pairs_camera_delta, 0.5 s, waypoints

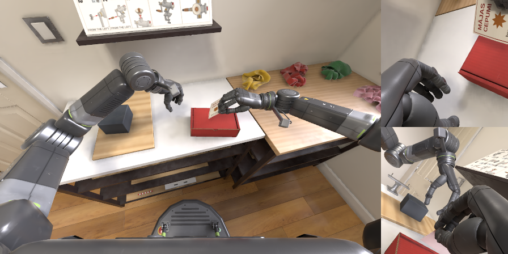R 125 -64 520, -74 34 58, -67 -47 -57, 0, tips 16 43 123, 21 54 125, 5 54 123, -12 52 121, -28 53 109. L -66 -89 542, 0 59 81, -55 67 -49, 35, tips 15 -22 124, 21 -72 125, 4 -72 125, -12 -73 122, -27 -75 110. Base. Camera 537, 0 -60 -80

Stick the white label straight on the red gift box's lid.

R: position x=+1 y=+13 z=+16 rotation rx=+0.0 ry=-1.6 rz=-2.3 thumb thumb_x=+3 thumb_y=+11 thumb_z=-4 index index_x=-1 index_y=-10 index_z=-4 middle middle_x=-1 middle_y=-1 middle_z=-1 ring ring_x=+0 ring_y=-2 ring_z=-1 little little_x=+0 little_y=+0 little_z=+0 | L: position x=+13 y=-3 z=+4 rotation rx=-0.1 ry=-0.1 rz=+0.0 grip=+1 thumb thumb_x=+0 thumb_y=+0 thumb_z=+0 index index_x=+0 index_y=+0 index_z=+0 middle middle_x=+0 middle_y=+0 middle_z=+0 ring ring_x=+0 ring_y=+0 ring_z=+0 little little_x=+0 little_y=+0 little_z=+0
